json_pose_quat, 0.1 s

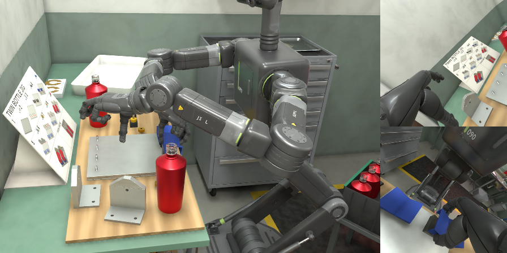R 351 44 99, 12 0 -99, -99 1 -12, 52, tips 15 12 125, 23 79 126, 6 79 126, -10 42 56, -22 42 51. L 573 281 287, 36 -22 -91, -78 46 -42, 96, tips 16 12 123, 24 -105 124, 6 -106 125, -10 -40 66, -21 -39 60. Base. Camera 545 1196 762, -19 -87 -46, -98 19 5
{"right": {"position": [0.351, 0.044, 0.099], "rotation": [0.041, -0.703, 0.709, -0.043], "gripper": 0.052, "thumb": [0.015, 0.012, 0.125], "index": [0.023, 0.079, 0.126], "middle": [0.006, 0.079, 0.126], "ring": [-0.010, 0.042, 0.056], "little": [-0.022, 0.042, 0.051]}, "left": {"position": [0.573, 0.281, 0.287], "rotation": [0.106, -0.485, 0.847, -0.188], "gripper": 0.096, "thumb": [0.016, 0.012, 0.123], "index": [0.024, -0.105, 0.124], "middle": [0.006, -0.106, 0.125], "ring": [-0.010, -0.040, 0.066], "little": [-0.021, -0.039, 0.060]}, "base": [0.000, 0.000, 0.000]}

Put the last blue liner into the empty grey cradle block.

{"right": {"position": [0.355, 0.044, 0.098], "rotation": [0.021, -0.710, 0.704, -0.018], "gripper": 0.037, "thumb": [0.016, 0.033, 0.122], "index": [0.022, 0.069, 0.124], "middle": [0.006, 0.068, 0.123], "ring": [-0.011, 0.042, 0.056], "little": [-0.021, 0.042, 0.051]}, "left": {"index": [0.024, -0.106, 0.125], "middle": [0.006, -0.107, 0.125]}}
